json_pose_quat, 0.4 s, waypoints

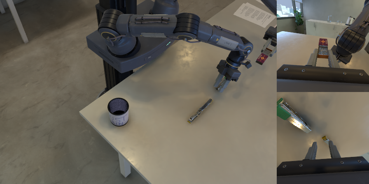R 519 45 819, 0 -47 -89, 88 -41 21, 34. L 610 219 998, 9 -98 -18, -100 -10 1, 29. Base. Camera 864 -846 1923, -43 43 -79, 71 70 0
{"right": {"position": [0.519, 0.045, 0.819], "rotation": [0.204, 0.832, 0.501, -0.126], "gripper": 0.034}, "left": {"position": [0.610, 0.219, 0.998], "rotation": [0.433, 0.570, -0.514, 0.473], "gripper": 0.029}, "base": [0.000, 0.000, 0.000]}

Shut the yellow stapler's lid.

{"right": {"position": [0.521, 0.024, 0.802], "rotation": [0.211, 0.675, 0.674, -0.213]}, "left": {"gripper": 0.022}}
